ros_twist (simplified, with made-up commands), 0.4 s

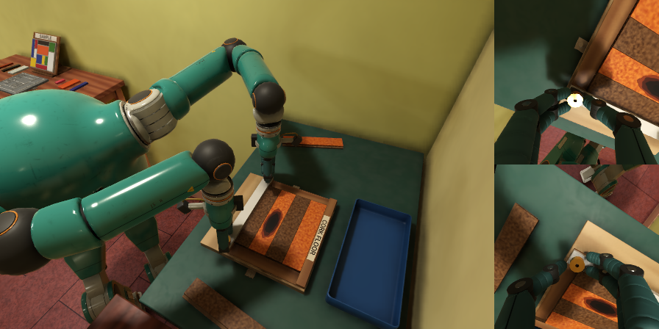R 359 279 42, -1 -2 -100, -91 42 0, 27, tips 0 -23 146, 12 22 147, -12 21 146. L 236 473 40, 0 0 -100, 83 -56 0, 16, tips 0 17 146, 12 -16 147, -12 -15 146. Base. Camera 700 172 585, -66 34 -68, 49 87 -5

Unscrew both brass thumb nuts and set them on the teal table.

right_twist: {linear: {x: -0.003, y: -0.002, z: 0.000}, angular: {x: -0.02, y: -0.05, z: -2.20}}
right_gripper: {position: 0.027}
right_thumb: {thumb_x: 0.000, thumb_y: 0.000, thumb_z: 0.000}
right_index: {index_x: 0.000, index_y: 0.000, index_z: 0.000}
right_middle: {middle_x: 0.000, middle_y: 0.003, middle_z: 0.003}
left_twist: {linear: {x: 0.000, y: 0.000, z: 0.000}, angular: {x: 0.00, y: 0.00, z: 0.00}}
left_gripper: {position: 0.000}
left_thumb: {thumb_x: 0.000, thumb_y: -0.003, thumb_z: 0.000}
left_index: {index_x: 0.000, index_y: 0.002, index_z: -0.003}
left_middle: {middle_x: 0.000, middle_y: 0.000, middle_z: 0.000}
cmd_vel: {linear: {x: 0.000, y: 0.000}, angular: {z: 0.000}}
